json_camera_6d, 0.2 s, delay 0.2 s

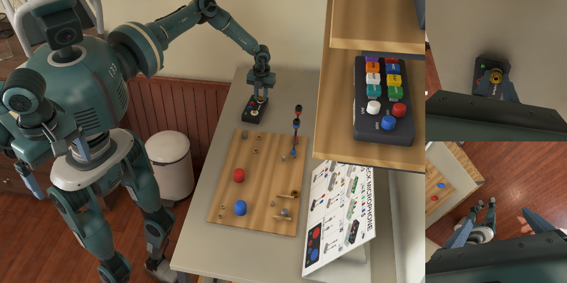R -304 64 850, 6 72 70, -59 58 -55, 110. L 203 -186 1761, 6 72 70, 93 21 -30, 25. Base. Camera 1152, -6 -72 -69
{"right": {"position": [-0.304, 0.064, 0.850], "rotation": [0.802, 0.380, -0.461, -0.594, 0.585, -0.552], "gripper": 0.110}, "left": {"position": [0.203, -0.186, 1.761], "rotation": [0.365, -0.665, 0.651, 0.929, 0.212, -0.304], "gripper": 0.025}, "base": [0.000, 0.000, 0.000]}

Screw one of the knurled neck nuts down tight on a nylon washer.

{"right": {"position": [-0.303, 0.064, 0.850], "rotation": [0.802, 0.380, -0.460, -0.594, 0.584, -0.553], "gripper": 0.110}, "left": {"position": [0.201, -0.186, 1.762], "rotation": [0.386, -0.661, 0.644, 0.921, 0.229, -0.316], "gripper": 0.037}, "base": [0.000, 0.000, 0.000]}
